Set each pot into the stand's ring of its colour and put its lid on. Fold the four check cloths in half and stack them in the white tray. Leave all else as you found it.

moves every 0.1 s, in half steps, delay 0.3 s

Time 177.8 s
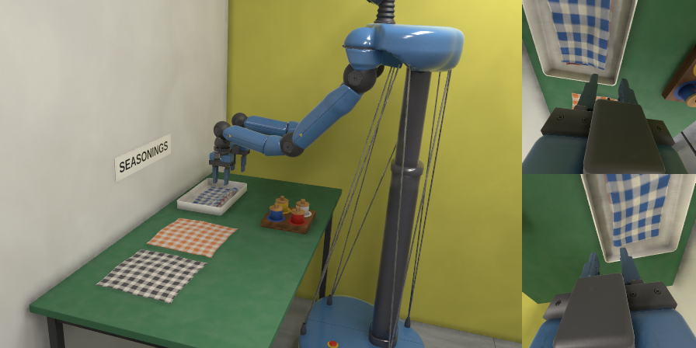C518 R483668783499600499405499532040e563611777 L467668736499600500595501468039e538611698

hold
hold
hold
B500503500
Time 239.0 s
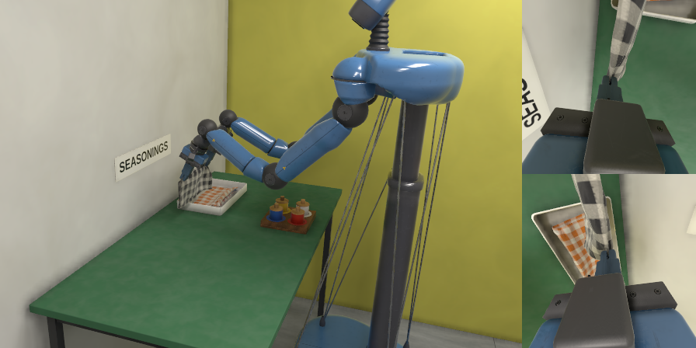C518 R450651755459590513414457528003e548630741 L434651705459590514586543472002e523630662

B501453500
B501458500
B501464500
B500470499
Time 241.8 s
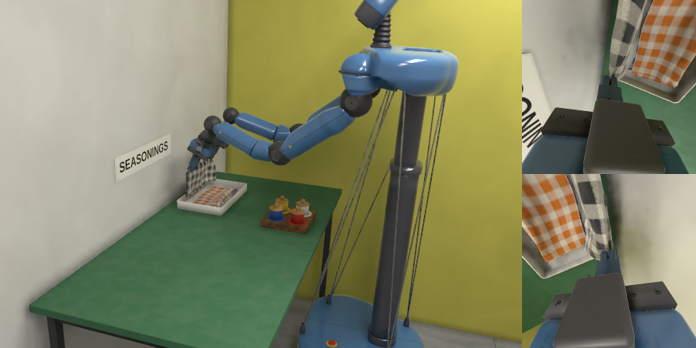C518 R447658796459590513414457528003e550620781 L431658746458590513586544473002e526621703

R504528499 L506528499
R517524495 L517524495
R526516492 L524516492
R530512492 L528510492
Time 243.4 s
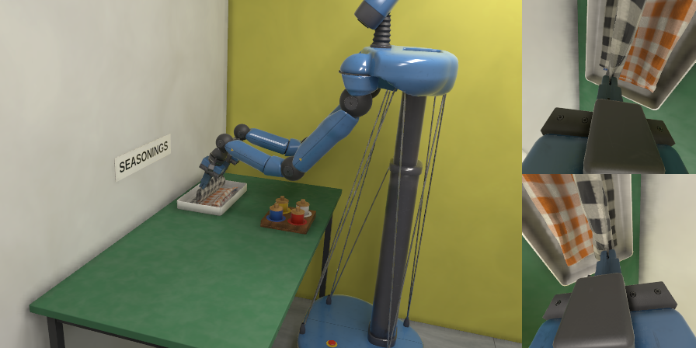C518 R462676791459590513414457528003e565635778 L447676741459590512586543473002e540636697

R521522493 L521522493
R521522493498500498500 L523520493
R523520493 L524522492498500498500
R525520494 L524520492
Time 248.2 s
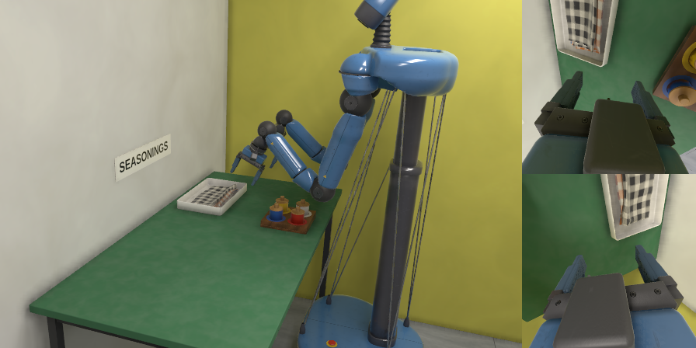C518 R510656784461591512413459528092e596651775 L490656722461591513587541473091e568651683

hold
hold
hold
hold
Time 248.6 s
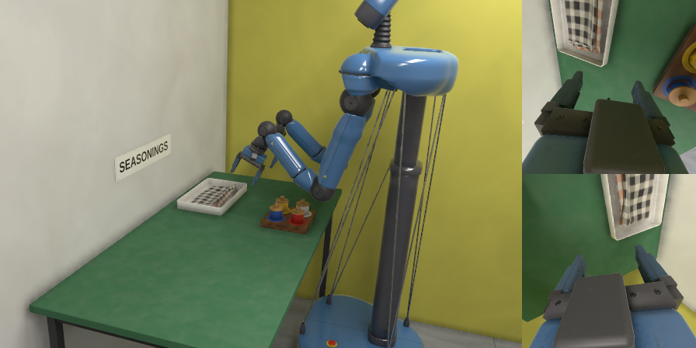C518 R510656784461591512413459528092e596651775 L490656722461591513587541473091e568651683

hold
hold
hold
hold
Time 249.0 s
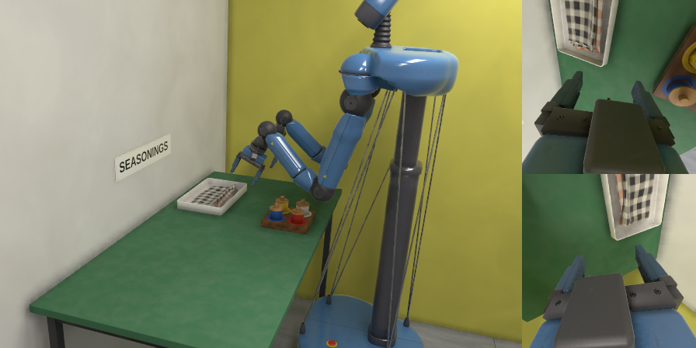C518 R509656784461591512413459528092e596651775 L490656722461591513587541473091e568651683

done
